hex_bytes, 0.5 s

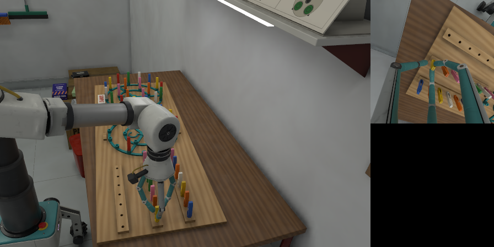R -32 688 603, 0 100 0, -24 0 97, 16, tips 0 -20 200, 11 5 199, -11 5 199. Base. Camera 769, 4 54 84, 100 -7 0

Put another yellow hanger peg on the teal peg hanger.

873A5842E80681C802FE4800800800800800800800800800800800800
